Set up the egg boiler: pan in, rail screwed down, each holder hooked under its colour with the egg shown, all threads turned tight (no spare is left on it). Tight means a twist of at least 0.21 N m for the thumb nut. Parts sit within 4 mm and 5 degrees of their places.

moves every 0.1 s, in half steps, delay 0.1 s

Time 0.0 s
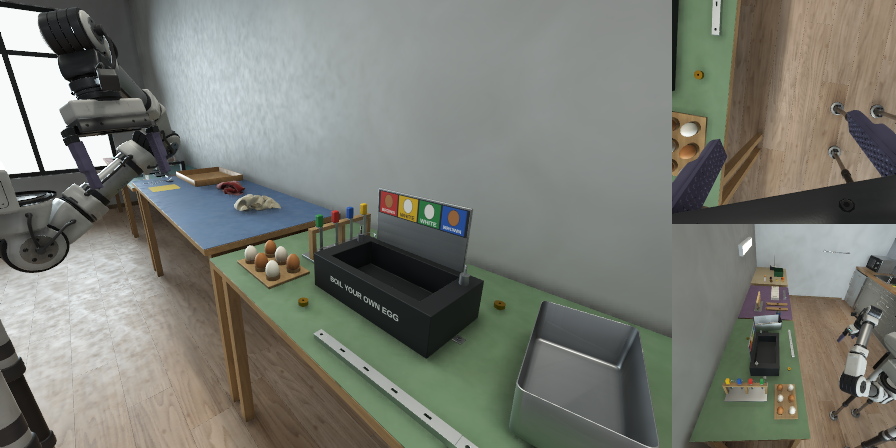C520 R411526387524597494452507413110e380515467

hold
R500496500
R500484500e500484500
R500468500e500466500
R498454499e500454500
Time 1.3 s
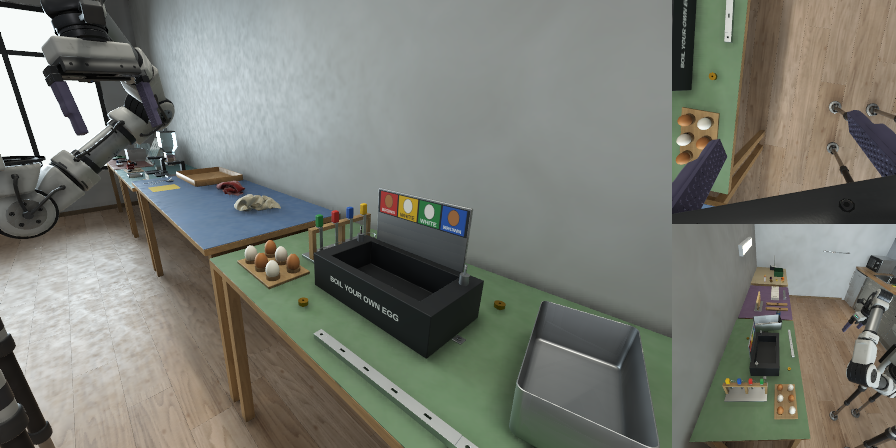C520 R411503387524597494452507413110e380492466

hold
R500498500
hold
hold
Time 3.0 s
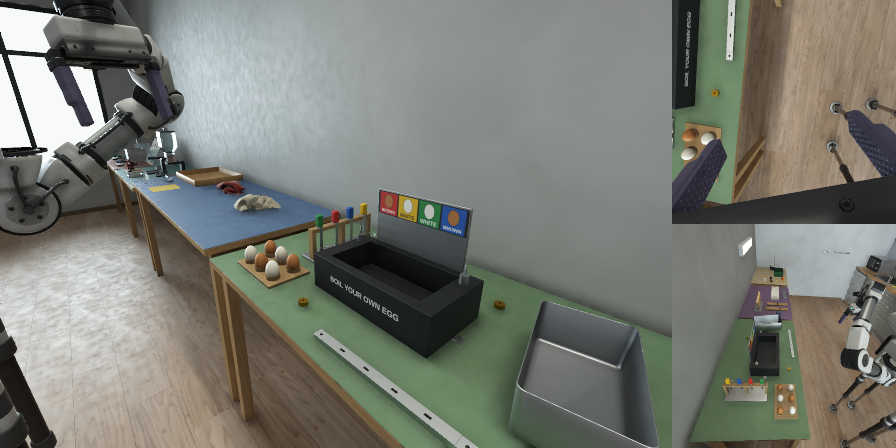C520 R424501375524597494450507413110e395490454

B502465496
B502463496
B502461495
B502459495
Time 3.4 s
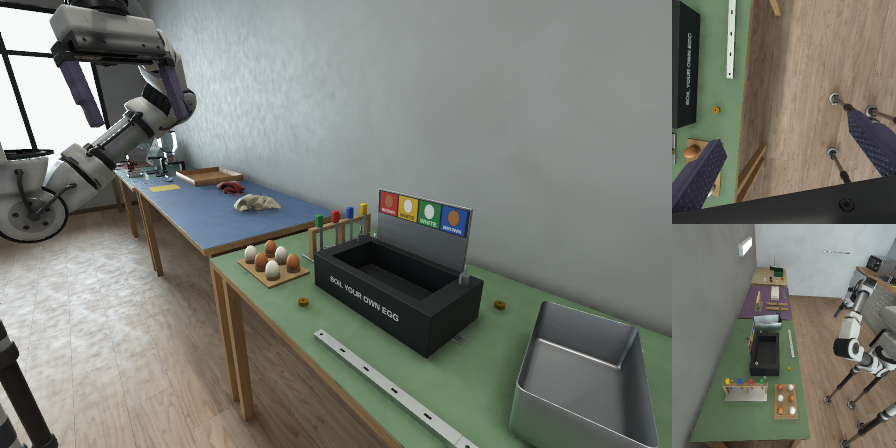C520 R435501363524597493449507414110e408490442

B502457495
B502456495
B502455494
B502454494
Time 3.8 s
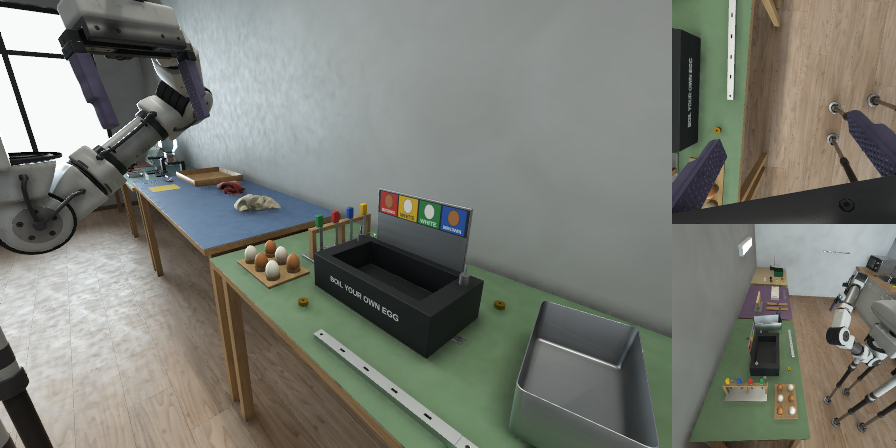C520 R449501349524597493448507415110e424490429

B502454494
B502453494
B502453494
B502453495
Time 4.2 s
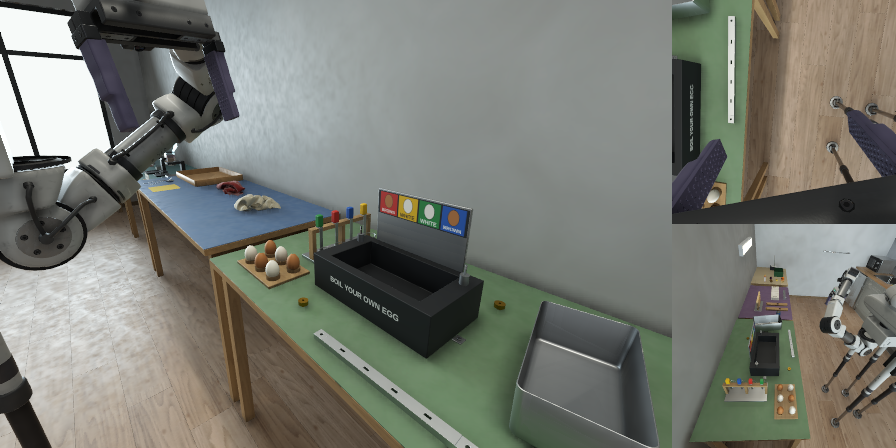C520 R464501334524597493447507416110e440490414

B503454495
B503455494
B502456494
B502457494
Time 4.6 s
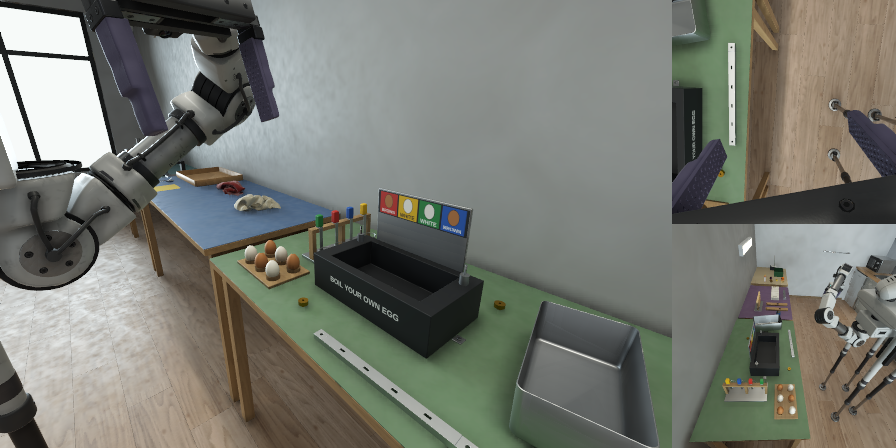C520 R479501319524597492445507417110e455490399

B502458495
B502459495
B502461496
B502464496
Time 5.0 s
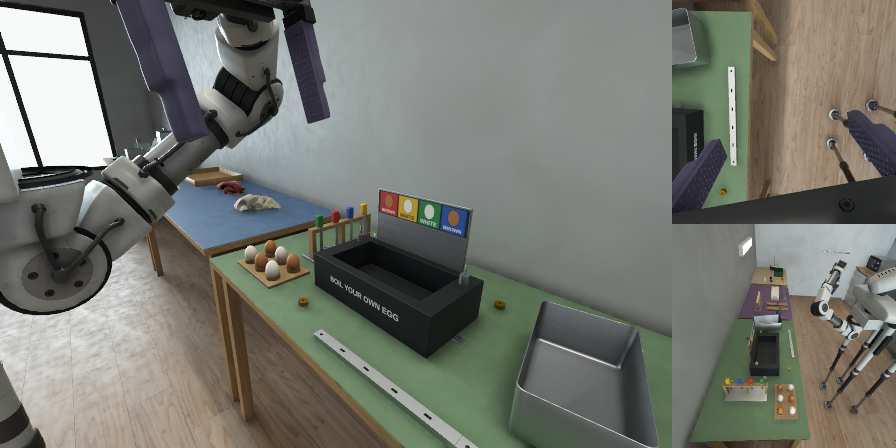C520 R491501305523597492444507417110e469490386

B501466496
B501469496
B501471496
B502474496
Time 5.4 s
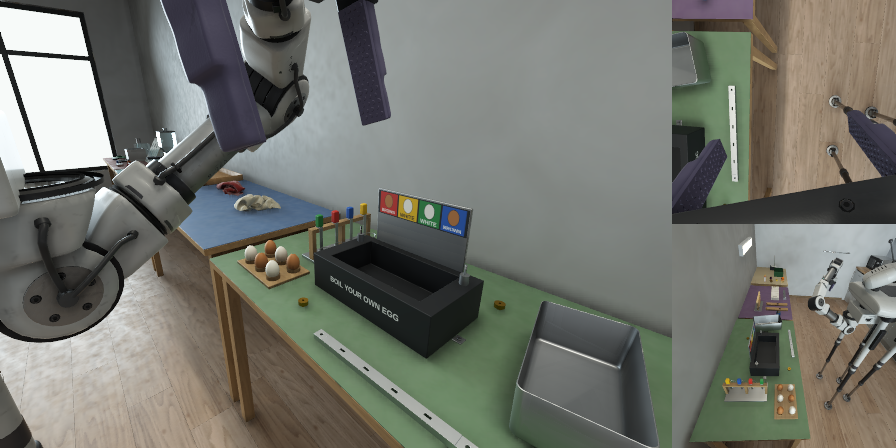C520 R501501293523597492443507418110e480490375

B502477497
B501480498
B500483498
B500486498
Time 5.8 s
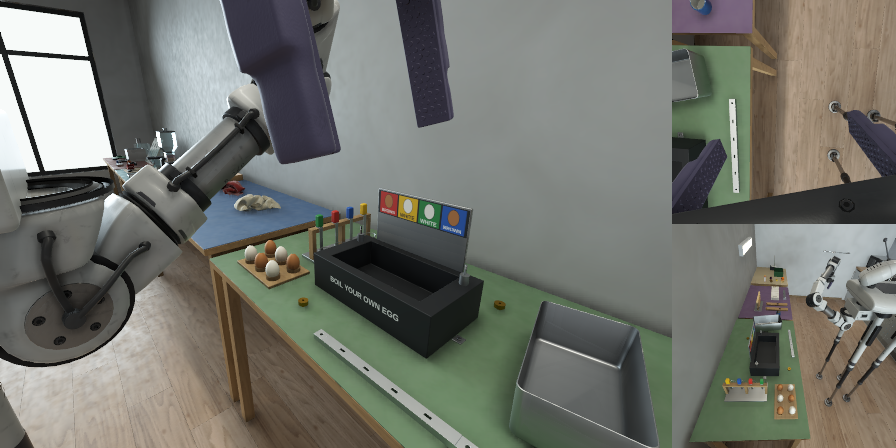C520 R508501286523597491442507419110e486490368

B501490499
B501493499
hold
hold
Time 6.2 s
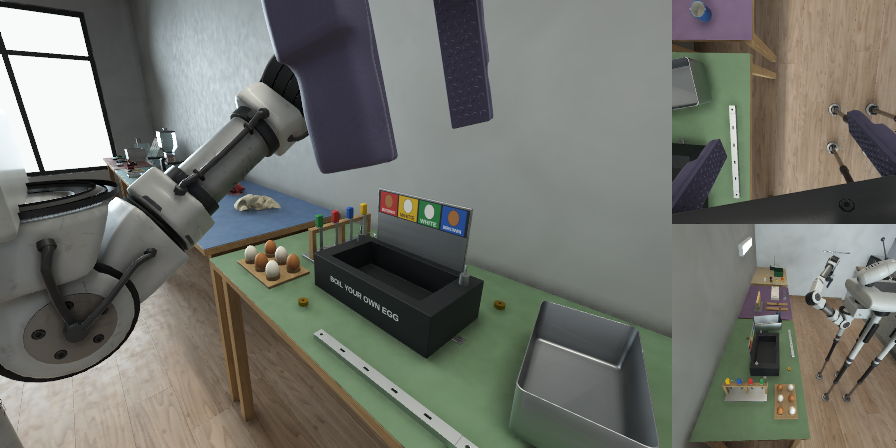C520 R511501282523597491442507419110e489490365

hold
hold
hold
hold
